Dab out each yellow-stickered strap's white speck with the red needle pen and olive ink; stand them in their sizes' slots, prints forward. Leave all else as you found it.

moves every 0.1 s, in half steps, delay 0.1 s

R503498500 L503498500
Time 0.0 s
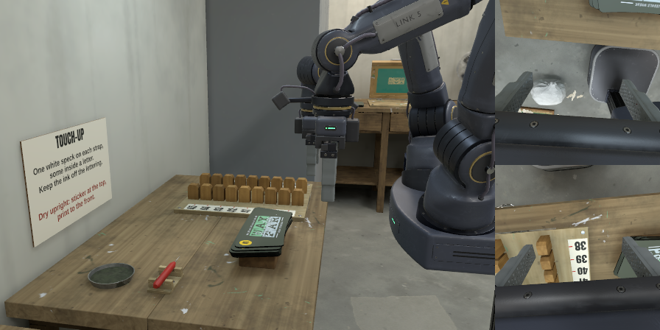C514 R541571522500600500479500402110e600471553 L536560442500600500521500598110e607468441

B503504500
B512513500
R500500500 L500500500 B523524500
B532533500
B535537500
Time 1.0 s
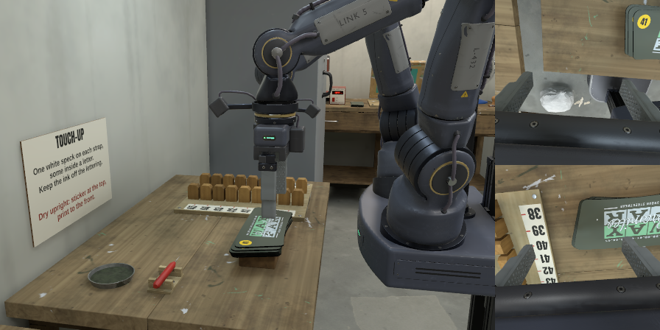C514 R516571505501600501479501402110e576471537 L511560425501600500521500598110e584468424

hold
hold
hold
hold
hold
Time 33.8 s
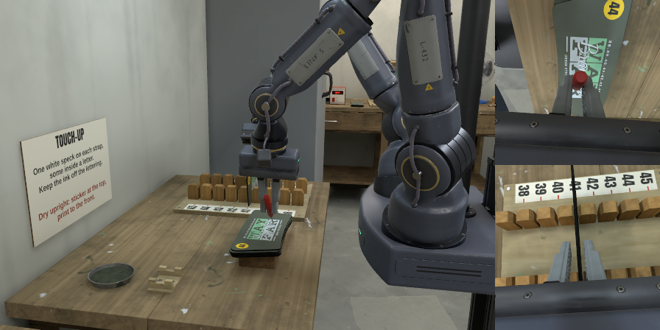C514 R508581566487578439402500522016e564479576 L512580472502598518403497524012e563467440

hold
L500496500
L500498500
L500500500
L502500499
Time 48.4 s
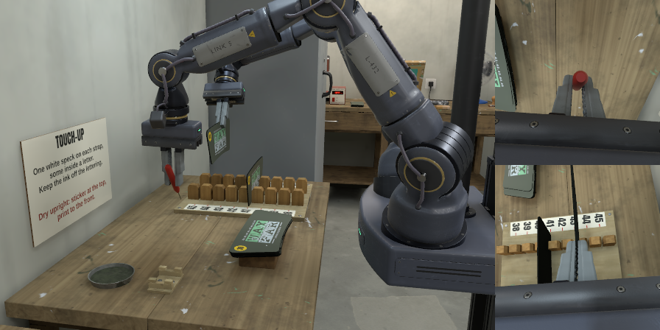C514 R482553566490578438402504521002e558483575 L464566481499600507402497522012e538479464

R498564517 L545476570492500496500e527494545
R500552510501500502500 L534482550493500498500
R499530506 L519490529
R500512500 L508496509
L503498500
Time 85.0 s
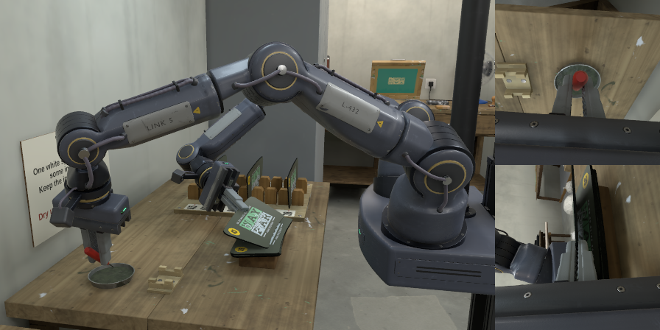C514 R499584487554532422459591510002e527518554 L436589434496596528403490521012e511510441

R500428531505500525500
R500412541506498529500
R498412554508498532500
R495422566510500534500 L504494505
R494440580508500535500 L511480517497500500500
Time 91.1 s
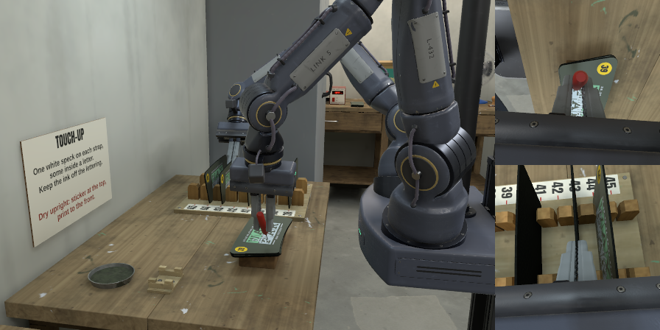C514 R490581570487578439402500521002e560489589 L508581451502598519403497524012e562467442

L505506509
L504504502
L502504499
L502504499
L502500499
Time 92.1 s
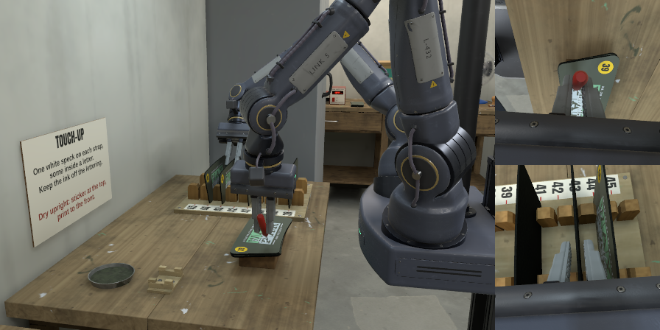C514 R490581570486578439402500521016e560489589 L508582453502598519403497524012e561468443

L502498499
L502502499
L502500499
L503496497
L503498497
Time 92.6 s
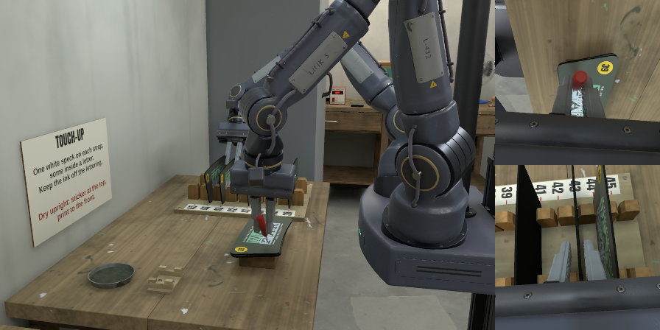C514 R490581570486578439402500521016e560489589 L508582452502598519403497524012e561468443

L503502497
L502500499
L503496500
L503498500
L503502500
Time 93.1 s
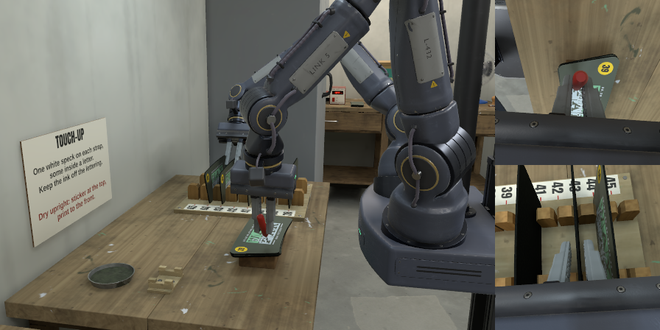C514 R490581570486578439402500521016e560489589 L508582452502598519403497524012e561468443

L503498500
L503494500
L500490497
L499490493
hold
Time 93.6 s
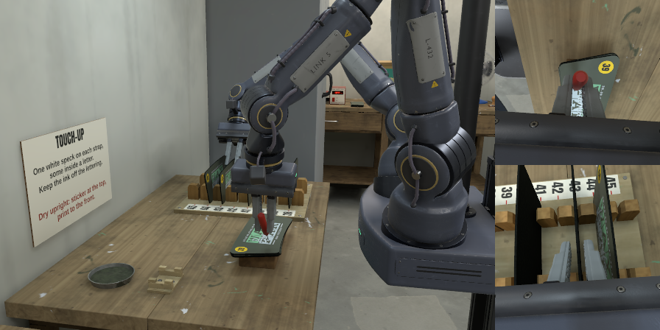C514 R490581570486578439402500521016e560489589 L508581452502598519403497524012e562467442

hold
hold
R501474494 L483484496501500502500
R500448487502500499540 L460472489503500503500
R503428469504500499540 L433474482504500507500
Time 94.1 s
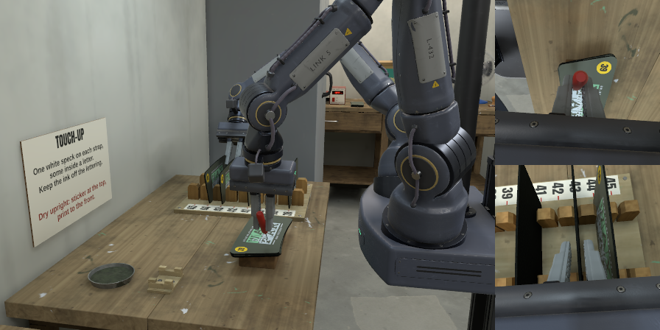C514 R490578569486578439402500521016e561487588 L505579451501598520403496524012e561468442

R509430448509500498540 L413486476505498509500
R517452423517502496540 L400496474505498509500
R522484407522502495540 L400504474505500509500
R525500399525500495540 L400508474506500511500
R528504399526500494540 L399506475506498511500
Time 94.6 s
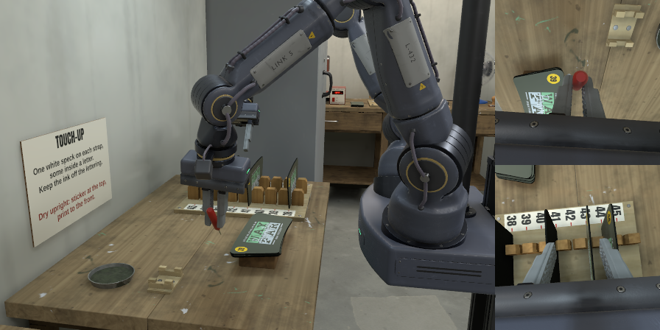C514 R492566553488585448403500522056e568478578 L483577445495597523403489523012e547473446

R528506399526502494540 L397506473506498511500
R525510399525502495537 L397508473506498511500
R525514399522502495500 L401514475505498509500
R525518401522502495500 L408522477504500507500
R525522401522500495500 L418534482502500506500
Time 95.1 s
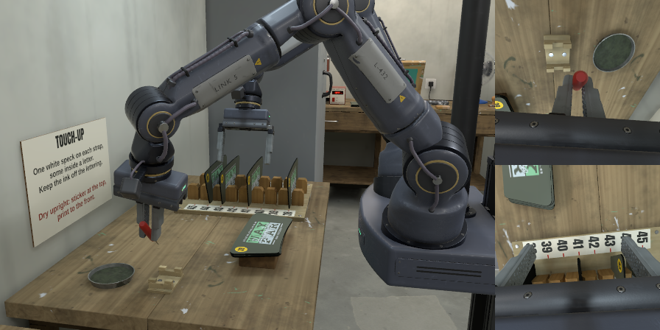C514 R499569525492595470403500523110e569473560 L455580438487595528404481521012e528487444

R524526400520500496500 L432542484
R522530404519502495500 L451538488
R522532404519502495500 L469528494
R523536406517500496500 L486514499
R521536410516500497500 L497502500501500502500
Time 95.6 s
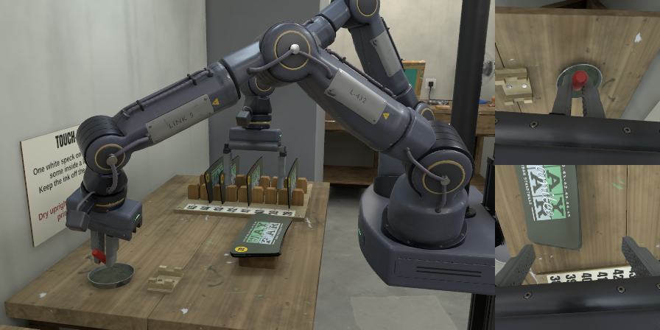C514 R505577498497599490403500524110e565476535 L438590434485594530405478521012e515503441

R517536423513500497500 L503498503501500502500
R510538440507500499500
R505538456503502500500 L503496503
R503530472
R503516487500500500500
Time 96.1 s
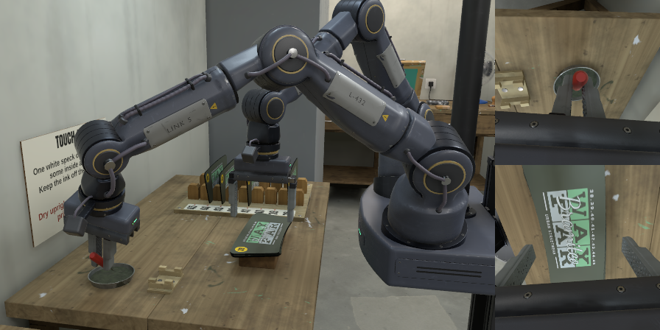C514 R508587479499600500403499525110e563485516 L437590434484594530405477521012e515503441

hold
hold
R501498502
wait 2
R503500503
R502500506
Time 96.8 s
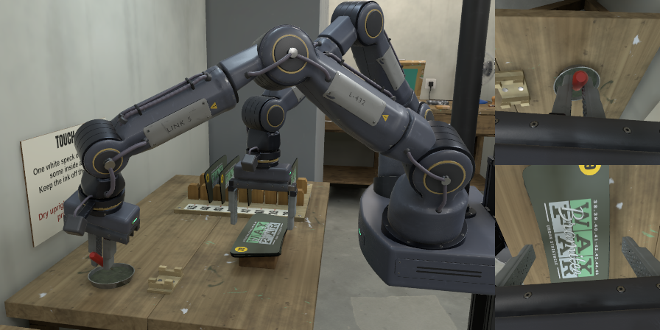C514 R508590477499600500403499525110e562486514 L437590434484594530405477521012e515503441

hold
hold
hold
R501508502
R503518503
R503518503
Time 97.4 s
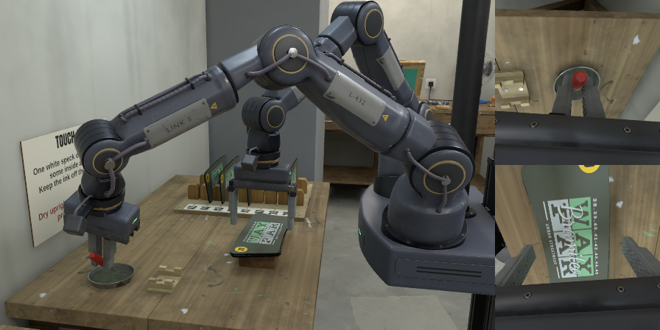C514 R508590477499600500403499525110e562487514 L437590434484594530405477521012e515503441

R501512502
R501506502 L503500503
R498502501 L503502503
R493498504 L503504503
R485498507 L503506500
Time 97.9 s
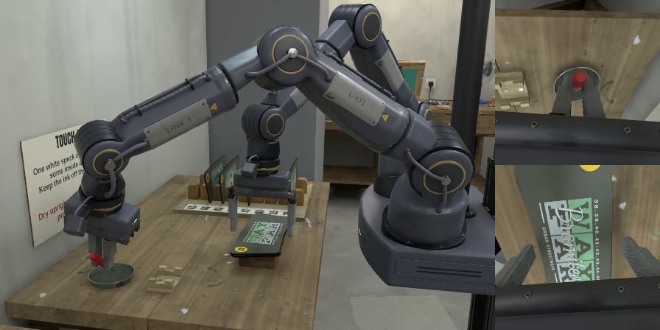C514 R507594478499600500403499525110e560488513 L437591434484594530405477521012e514504441

R481498508 L503506500
R478500508 L501504502
R475498508 L501502502
R478498508
R487496506 L504500502
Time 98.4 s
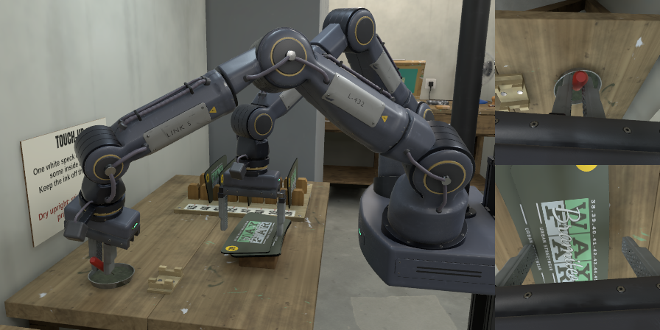C514 R501594479499600500403499525110e556491514 L437592434484594530405477521012e514504441

R493494504500500500474
R488490505
R482492507
R487494506
hold
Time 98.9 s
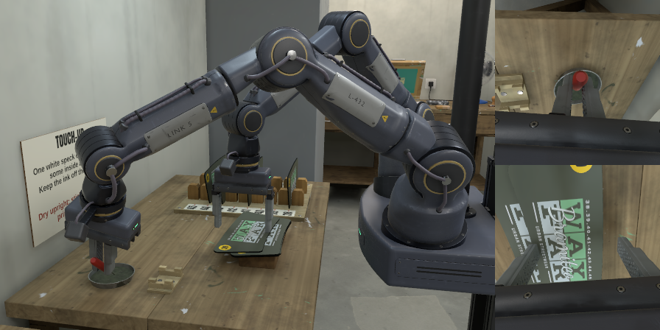C514 R497592481499600500403499525085e555492515 L438592434484594531405477521012e514504441

hold
hold
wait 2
R502498499491504492500 L501494502
R502498499482508481500 L501486502
R500498500478510477500 L501480502
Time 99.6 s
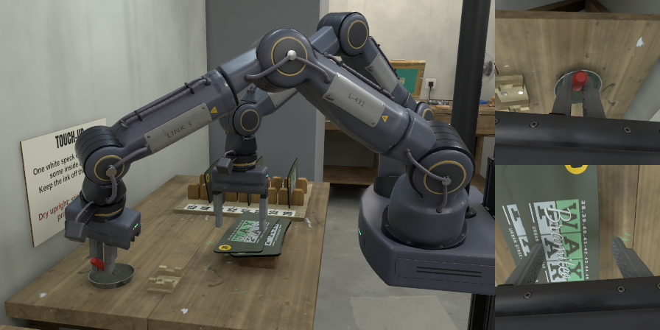C514 R497592480502600498403502526084e553492516 L438592434484594531405477521012e514504441

R503498500477512475500 L503480500
R503496500475512476500 L503484500
R501494502474512475500
R503494500475510476500 L501494502
R503494500475510476500
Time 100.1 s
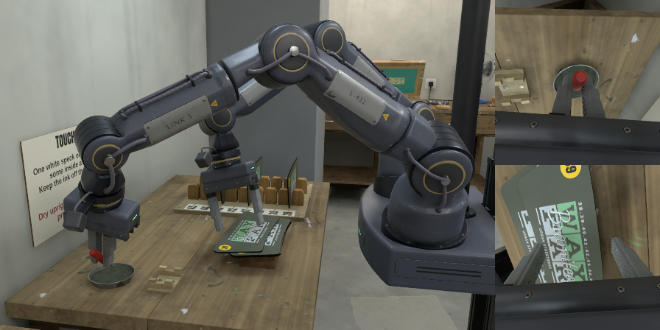C514 R497592480523594475410530532084e543497528 L438589434484594530405477521012e515503441

R503494503475512474500
R501494504477512475500
R503492503475512476500
R504492505475510476500
R505492506475510476500
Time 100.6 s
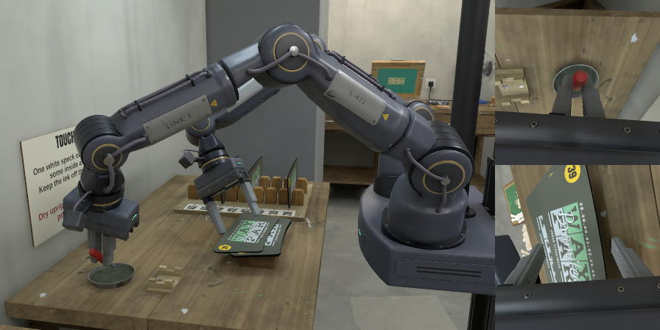C514 R497590480539578452424557531084e535505538 L437589434484594530405477521012e515503441

R504492507475512476500
R506494508477512475500
R506492508475510474500
R506492508477510475500
R505492509475512476500
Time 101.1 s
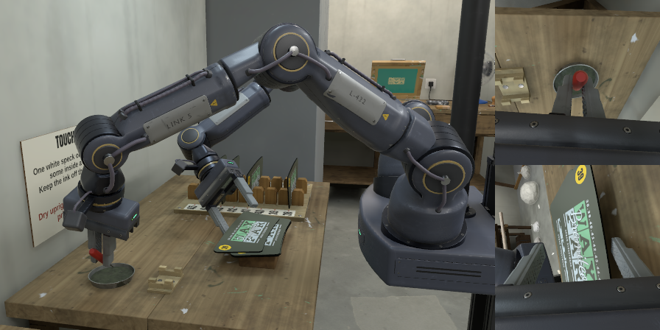C514 R497588482549554432443579522084e529514549 L437589434484594530405477521012e515503441

R506492508478510479500
R506494508483508483500
R504496505490504488500
R504498505495502494500
hold
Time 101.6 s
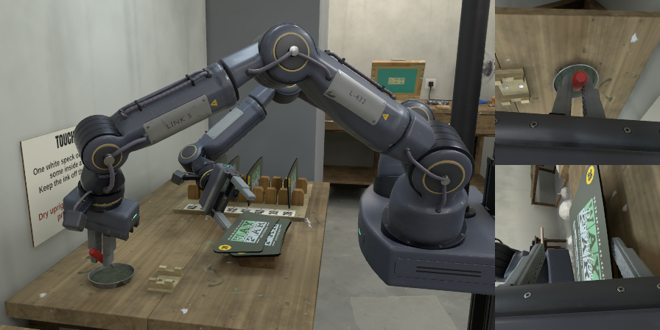C514 R498587483551533420460591512084e527521556 L437589434484594530405477521012e515503441

hold
hold
R503498500500500500460
R503498500500500500460
R501498502500500500460
R501498502498500501460
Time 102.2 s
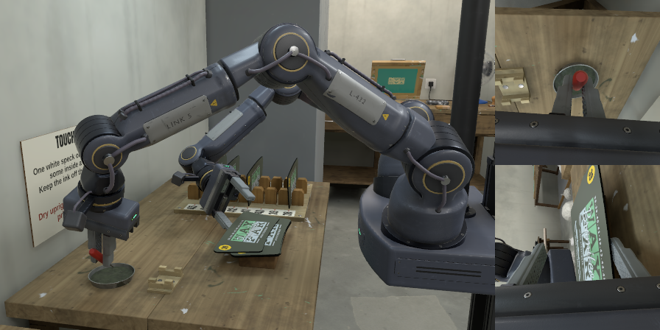C514 R498587483551531420461591511073e527522556 L437589434484594530405477521012e515503441

R503498500498500501460
R503498500500500500460
R501498502500500500460
R503498503500500500460
hold
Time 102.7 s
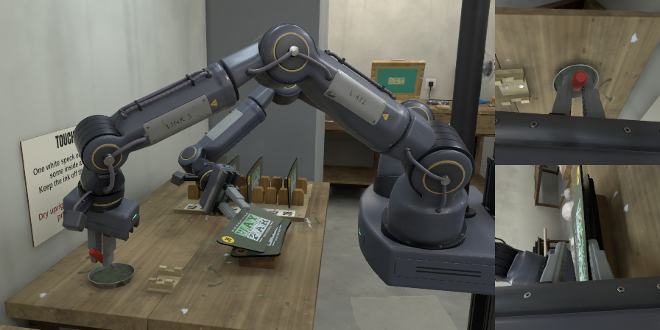C514 R498587483551531420461591511020e526522556 L437589434484594530405477521012e515503441

hold
hold
hold
R502490506501500504500
R505472512502500512500
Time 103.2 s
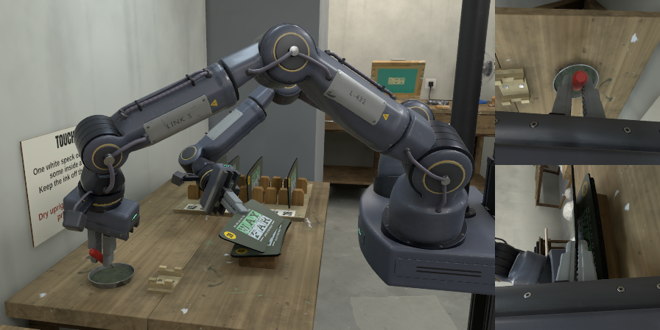C514 R498586484550531420461591511002e527521557 L437589434484594530405477521012e515503441

R508448519504498517500
R513426528506498523500
R516418538507498528500
R520418549507498530500
R521430560507498530500
